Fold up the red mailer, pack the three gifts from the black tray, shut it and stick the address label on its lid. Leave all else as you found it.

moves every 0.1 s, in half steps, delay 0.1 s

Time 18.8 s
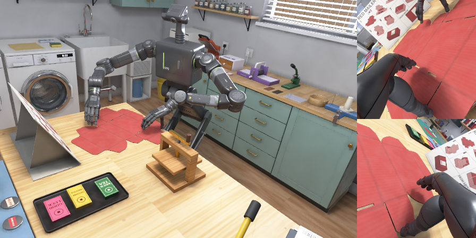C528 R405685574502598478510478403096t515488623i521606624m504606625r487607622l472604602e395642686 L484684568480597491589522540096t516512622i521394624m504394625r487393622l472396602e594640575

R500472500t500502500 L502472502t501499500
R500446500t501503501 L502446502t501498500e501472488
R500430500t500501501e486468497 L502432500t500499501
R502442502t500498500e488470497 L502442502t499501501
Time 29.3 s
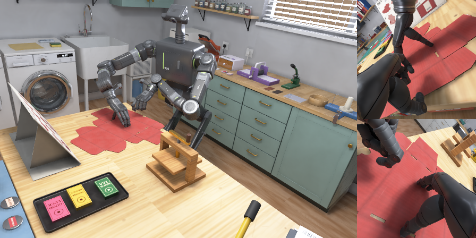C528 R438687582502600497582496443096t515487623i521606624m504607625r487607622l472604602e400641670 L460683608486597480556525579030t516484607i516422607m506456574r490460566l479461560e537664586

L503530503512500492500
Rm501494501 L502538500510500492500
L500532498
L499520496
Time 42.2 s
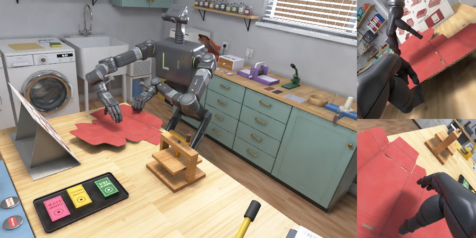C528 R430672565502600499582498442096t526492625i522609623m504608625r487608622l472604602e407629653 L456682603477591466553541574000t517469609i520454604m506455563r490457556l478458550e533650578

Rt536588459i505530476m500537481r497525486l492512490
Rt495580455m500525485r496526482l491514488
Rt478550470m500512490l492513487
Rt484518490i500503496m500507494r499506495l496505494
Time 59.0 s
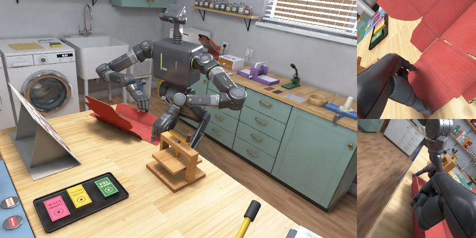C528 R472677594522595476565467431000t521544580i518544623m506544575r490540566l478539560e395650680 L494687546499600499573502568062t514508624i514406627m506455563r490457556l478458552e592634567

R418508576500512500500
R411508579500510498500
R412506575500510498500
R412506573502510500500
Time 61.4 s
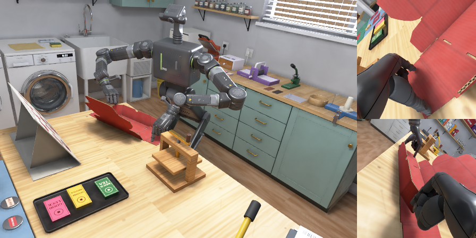C528 R425679609519594473555467423000t521544580i517546624m506544575r490540566l478539560e387633714 L494687546499600499573502568062t514507624i514406627m506455563r490457556l478458552e592634567

R521494453
R533490462
R541490472i499503501
R551490485
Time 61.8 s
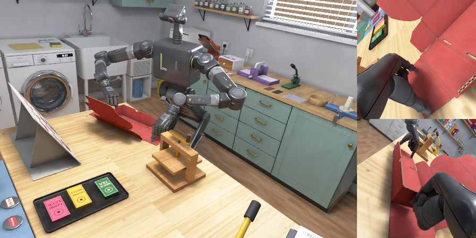C528 R428678601519594473555467423000t521544580i518547624m506544575r490540566l478539560e386636705 L494687546499600499573502568062t514507624i514406627m506455563r490457556l478458552e592634567

R555494494
R552500503
R549504511
R540508513
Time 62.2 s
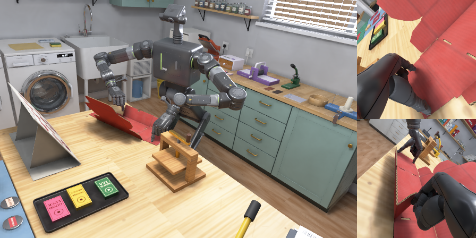C528 R438677600518594473555467423000t521544580i517548625m506544575r490540566l478539560e387637702 L494687546499600499573502568062t514507624i514406627m506455563r490457556l478458552e592634567

R532510511
R521508509
R511506505
hold
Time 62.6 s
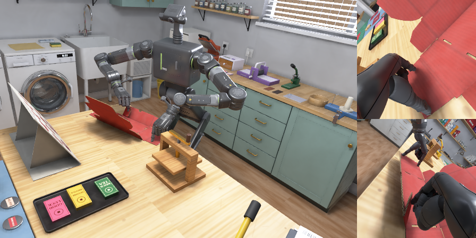C528 R445678602519594473555467423000t521544580i517549625m506544575r490540566l478539560e387638702 L494687546499600499573502568062t514507624i514406627m506455563r490457556l478458552e592634567

R499496496
R492470490502510498500
R481442485503522497500i500499500
R452432485503534488500e490468518
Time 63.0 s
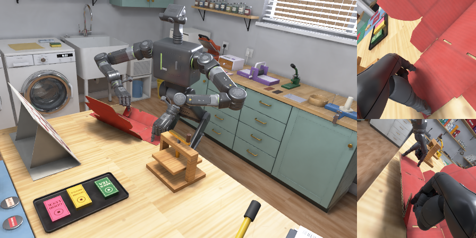C528 R445677602518595473553467422000t521544580i517549625m506544575r490540566l478539560e387638702 L494687546499600499573502568062t514507624i514406627m506455563r490457556l478458552e592634567

R423444489505542477500
R399466492509546467500
R391486494510544463500
R388502489507542461500
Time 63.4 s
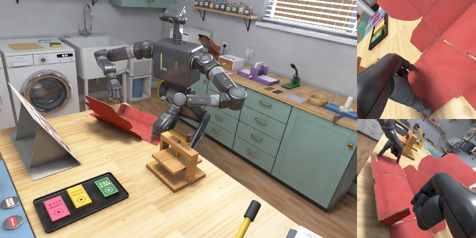C528 R432666600524593471527465410000t521544580i517548625m506544575r490540566l478539560e385632708 L494687546499600499573502568062t514507624i514406627m506455563r490457556l478458552e592634567

R387514481503542458500
R388524467498542454500
R393534456495538458500
R403544438493536466500
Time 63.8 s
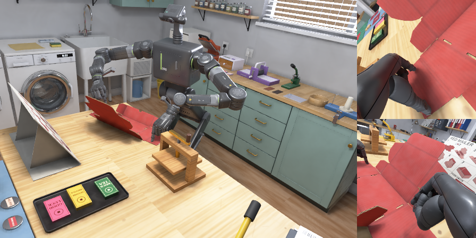C528 R411667597541584465490466407000t521544580i517548625m506544575r490540566l478539560e386632713 L494687546499600499573502568062t514507624i514406627m506455563r490457556l478458552e592634567

R416550424495532474500
R442548421497526485500e508538434
R464538431499518496500e506522438
R483520455
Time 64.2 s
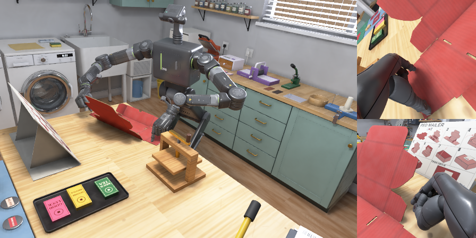C528 R395675583548574453464468412000t521544580i517548625m506544575r490540566l478539560e388641704 L494687546499600499573502568062t514507624i514406627m506455563r490457556l478458552e592634567

R495510478
hold
hold
hold
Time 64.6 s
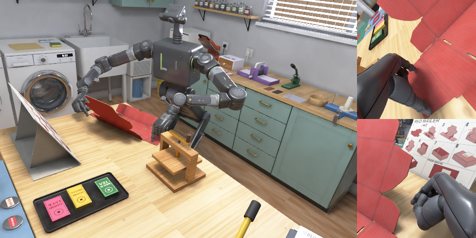C528 R392678578546574451461467414000t521544580i517548625m506544575r490540566l478539560e389642699 L494687546499600499573502568062t514507624i514406627m506455563r490457556l478458552e592634567

hold
R528514492499500496500
R551526491497498493500
R562524506
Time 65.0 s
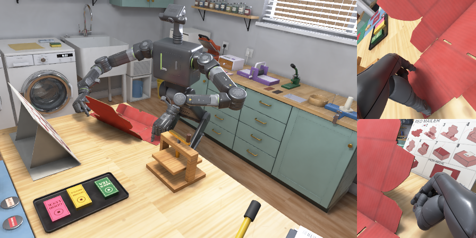C528 R395680577547573451461467414000t521544580i517548625m506544575r490540566l478539560e389643698 L494687546499600498573502568062t514507624i514406627m506455563r490457556l478458552e592634567

R547508527
R535498536
R527494537i500499500
R531490534502500502500
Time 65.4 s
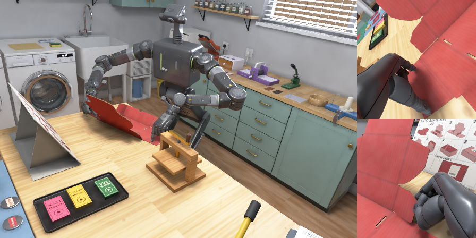C528 R404681582548572450461467414000t521544580i517549625m506544575r490540566l478539560e389642703 L494687546499600499573502568062t514507624i514406627m506455563r490457556l478458552e592634567

R540488533505502505500
R548486525506502510500
R550488515508504512500
R553488502508506520500
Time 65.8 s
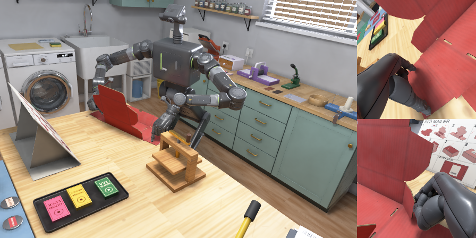C528 R411679589544576452461467414000t521544580i517548625m506544575r490540566l478539560e389642709 L494687546499600499573502568062t513507624i514406627m506455563r490457556l478458552e592634567

R551488491508510528500
R548488476509514535500
R545488465508516539500
R535490452504514536500
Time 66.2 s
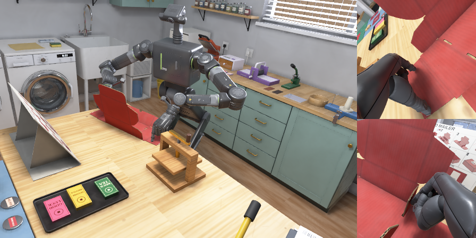C528 R420677587525585453461464415000t521544580i517547624m506544575r490540566l478539560e394652707 L494687546499600498573502568062t513507624i514406627m506455563r490457556l478458552e592634567

R526496446501512533500
R516504444498510528500
R511510449495508523500
R504514456493508521500i500502501
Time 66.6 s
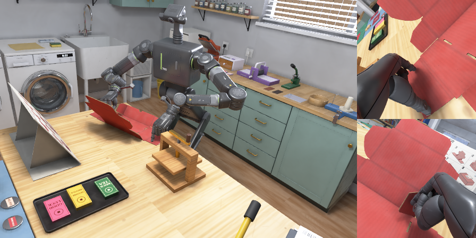C528 R424677578503588452462456418000t521544580i517546624m506544575r490540566l478539560e400661694 L494687546499600499573502568062t513507624i514406627m506455563r490457556l478458552e592634567

R502516466496506518500
R499514477497504512500
R499508485i499502501
hold
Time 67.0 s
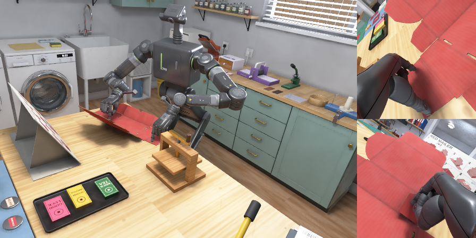C528 R424679572492586449464450421000t521544580i518547624m506544575r490540566l478539560e405665688 L494687546499600499573502568062t514507624i514406627m506455563r490457556l478458552e592634567

R500498498
R504474509
R512448521
R511424533
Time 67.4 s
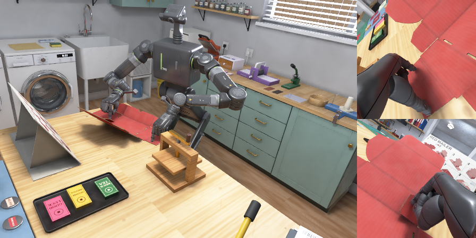C528 R425676573492585449464449421000t521544580i517547624m506544575r490540566l478539560e405666687 L494687546499600499573502568062t514507624i514406627m506455563r490457556l478458552e592634567

R507422541
R502446529i500501500e478474507
R502478511
hold
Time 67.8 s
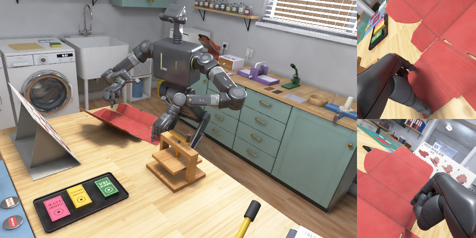C528 R426663580492585449464449421000t521544580i517546624m506544575r490540566l478539560e401661689 L494687546499600499573502568062t514507624i514406627m506455563r490457556l478458552e592634567

Ri500502501
Ri500502501
Lt502487502i501506501m500500499l500500499
R506498499507484504500 L505524503t502490502i501503501m500500501r500501501l500500501
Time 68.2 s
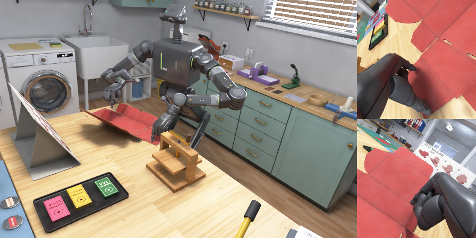C528 R426664580492586449464450421000t521544580i518547624m506544575r490540566l478539560e401661689 L494687546499600499573502568062t514507624i514406627m506455563r490457556l478458551e592634567

R516494502516464512500 L505516503t502496501i501497499m500501505r500501502l501501504
R522488503519450516500 L505508503t501501500i501491498m500501510r500503506l501502507
R523488505521446517500 L503498503t501503499i501491497m500501509r500502508l500501503
R523490505521446515500 L503486503t501504499i501491497r500501506l500500502
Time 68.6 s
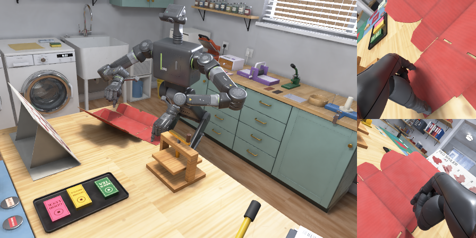C528 R429663581496590456488456411000t521544580i518548625m506544575r490540566l478539560e396654689 L495687546500600499573501568063t514507625i515402626m506456570r490459561l479460556e592634567

R525490508523444515500 L502474502t501505499i501492498m500500502l500500502
R527488508521444515500 L500466502i500495498r500500502l500500502
R527486508521444517500 L502466502t500499500i500498499
R527488508521444517500 L501470504500498500500t500499500l500500501
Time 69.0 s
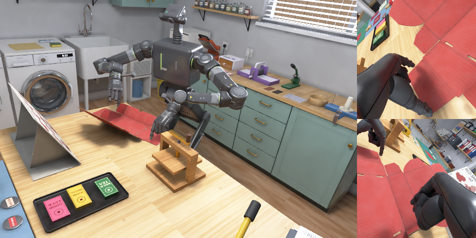C528 R434661582500595469526470408000t521544580i518548625m506544575r490540566l478539560e390641686 L495683547499600499573501568071t515511623i516395624m506456574r490460566l478460558e592632567

R527488508521446515500 L502472502
R527490508521446515500 L500476502l501501501
R529488507521446515500 L500476502
R529490507521444517500 L502480502
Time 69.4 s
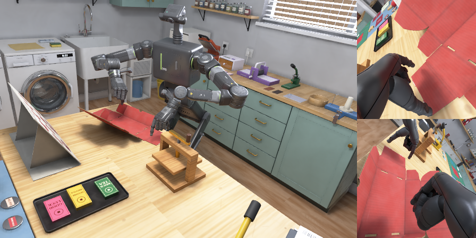C528 R440659584498598482561487422000t521544580i518548625m506544575r490540566l478539560e388633678 L495678547499600499573501569069t515510623i516396624m506456574r490460566l479461559e592631567

R529490508521446517500 L502484502
R521492507516462512500
R509494504507482506500 L499494504
hold
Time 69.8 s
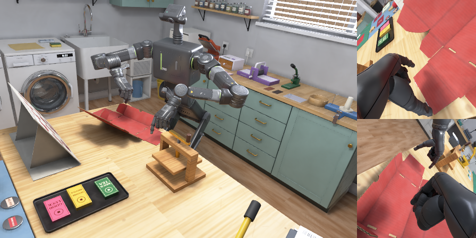C528 R444658585492599493582502443000t521544580i518548625m506544575r490540566l478539560e391628667 L495676547499600499573501569069t515510623i516396624m506456574r490460566l479461560e593630567

R499500504500500500500
hold
hold
hold
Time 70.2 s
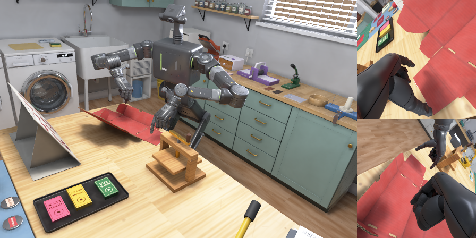C528 R444658585492599493582503443000t521544580i518548625m506544575r490540566l478539560e391628666 L495675547499600499573501569069t515510623i516396624m506456574r490460566l479461560e592629566

R501498504 L502500500
hold
hold
L500498502
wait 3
Rt500500502i499502501
Rt499499516i498515504m499501509r500499504
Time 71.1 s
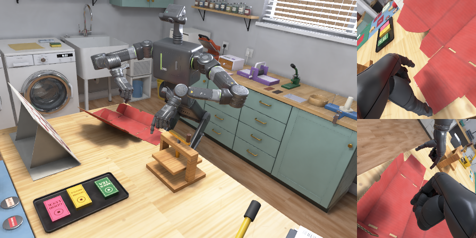C528 R444658586492599493582503443000t521544580i518548625m506544575r490540566l478539560e391628666 L495675547499600499573501569069t515510623i516396624m506456574r490460566l479461560e593629567

Rt497483537i500532505m498512532r499501523l501498512
Rt495456540i503549500m498533545r498525549l499508536
Rt496450525i504544496m499554537r498552550l495539547
Rt497461506i504528495m500548518r498563529l493561530
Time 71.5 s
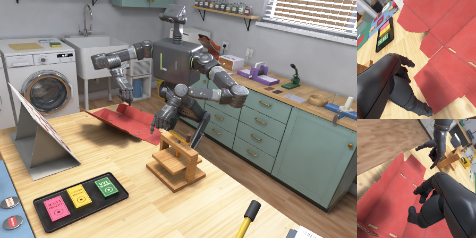C528 R444658586492599493582503443044t517517623i518586629m504564616r489550606l477539587e391628666 L495675547499600499573501569069t515510623i516396624m506456574r490460566l479461560e593629567

Rm500530503r500539506l496555505
Rt500492499m500513500r500520498l500524495
Rl500511495
Rt500499500m500502500 Li500503501
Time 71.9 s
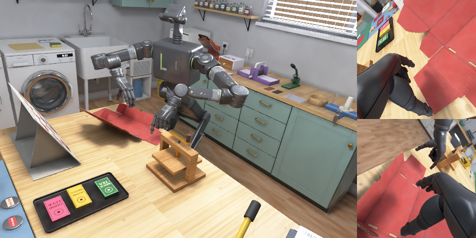C528 R444658586492599493582503443096t515488623i521603625m504606625r488604622l473599605e391628666 L495675547499600499573501569069t515510623i516396624m506456574r490460566l479461560e593629567

Ri500503499 Lt510499501i500497499m500500504
Lt541469499i503485494m499495525r500501511l500500502
Lt558438484i507471484m497457550r497484541l498496524
Lt544415464i509468477m492404532r492436551l490468544
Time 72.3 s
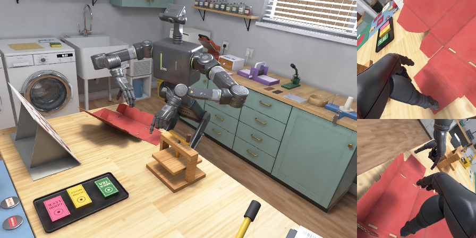C528 R444658586492599493582503443096t515488623i521604625m504607625r488606622l472604602e391628666 L495676547499600499573501569059t544495625i517386620m507455592r490461574l479461562e593630567

Lt501415453i508477481m496402501r493403522l484429531
Lm504436477r494415489l483425502
Lt488478486i502495495m505487491r500465486
Lt495497500i498504504r501492493
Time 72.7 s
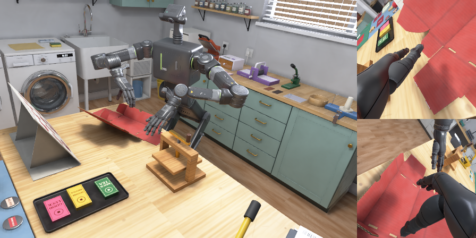C528 R444658586492599493582503443096t515488623i521605625m504607625r488606622l472604602e391628666 L495676547499600499573501569032t564401577i526358600m502351607r482363606l462389596e593630567

Lt497511509i492532523m500535518r502517511l499498498
Lt487524512i491564528m500580505r503558514l503530514
Lt477536508i494577518m502592471r506590485l512569503
Lt467543495i499560503m503562453r506574452l516573473
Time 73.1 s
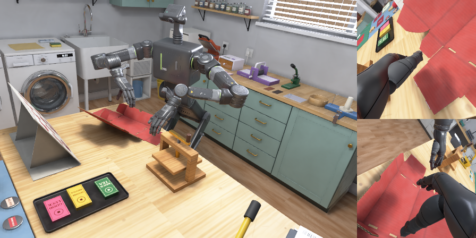C528 R444658586492599493582503443096t515488623i521605625m504607625r488606622l472604602e391628666 L495676547499600499573501569000t553416589i517405627m503416623r485404620l463400601e593630567

Lt473533493i501534496r504535450l510545458
Lt483519493i500511497l506512472
Lt494505498i500505498m500501494r500500492l503501491
Rt500501501i500498501m500498500r500499500l500499500 L502498502500502500500t497502498l501500495
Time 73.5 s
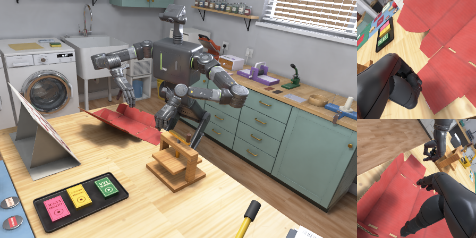C528 R444658586492599493582503443096t515488623i521605625m504607625r488606622l472604602e391628666 L495675547499600499573501569000t523454582i517451625m506456578r490460568l477462564e593629567

R499506504t500507501i500495501m500493500r500493500l500495503 L515498518497514505500i501503499m500500497
R501518504498500498500t500505501m500490500r500490500l500493504 L531496538493530511500
R501530506t500507501i500495500m500495500r500496500 L545496555492544517500i500502500
R501534504497502495500i500496500m500496500r500497500l501498501 L548496560492550519500
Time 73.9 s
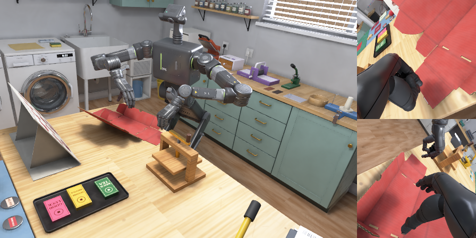C528 R444660586493599493582502443091t515493624i521600626m504598625r488598622l472599605e391629667 L499675551495600497581506559000t521456580i518454624m506456574r490460566l478461560e598628569

R499542504497502495500l500499500 L546498559492552519500i499500500
R499548504e500522516 L544500561494552519500i500498501
R499550504e501518513 L536502557496550518500i500498501
R499546504498500500500i500501500 L531504554497548516500
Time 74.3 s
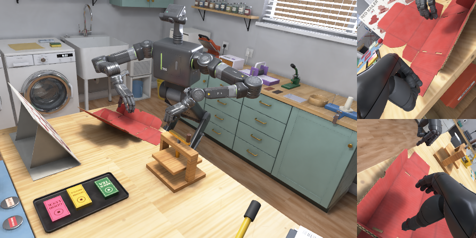C528 R444669586495599491582499443084t515497625i521596626m504596625r488597622l472596606e391633670 L507675563481598496594519527000t521456580i517453624m506456574r490460566l478461559e614620579

R500542502t500503501i500497500m500498500 L523506552497548514500
R500538502t500501500i500499500m499500500 L515510551499548512500
R500534502t500505500i500498500m500499500 L503514552499548512500
R500532502t500509501i500497501m500498500 L487520557502546511500
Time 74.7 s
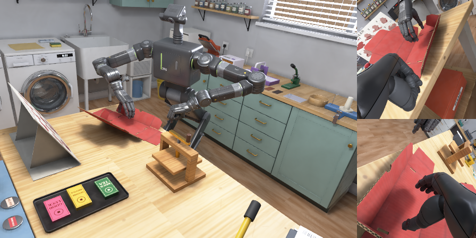C528 R444677586495599491582499443081t515499625i521595626m504595625r488597622l472597606e392637672 L511677573472596502596528496000t521456580i518452625m506456574r490460566l478461559e619615585

R500528502t500498500i500501500m500501500l501498501 L471520555500540508500
R500524502 L460518542501524504500
R500516502t500494499 L461510526
L477504513
